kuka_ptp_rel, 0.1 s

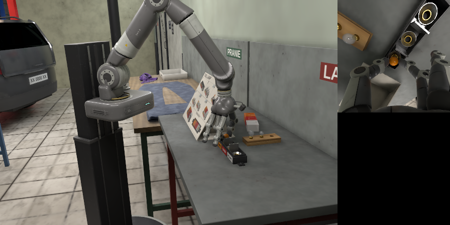R joints -19 32 6 114 -12 37 121, 511 207 64, 1 4 -100, -25 -97 -4, 24, tips 0 -24 176, 30 103 173, 0 23 177, -30 103 173. Torso joints 835. Base. Camera 1048 -925 533, -58 77 -28, 81 58 -6

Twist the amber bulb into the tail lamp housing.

PTP_REL {A1 0.09, A2 0.37, A3 0.00, A4 -0.10, A5 0.05, A6 -0.30, A7 0.00}
GRIP(6.6)
SET_thumb({thumb_x 0.0, thumb_y 4.9, thumb_z -2.0})
SET_index({index_x 0.0, index_y 1.3, index_z -0.2})
SET_middle({middle_x 0.0, middle_y -8.0, middle_z -3.1})
SET_ring({ring_x 0.0, ring_y 1.3, ring_z -0.2})
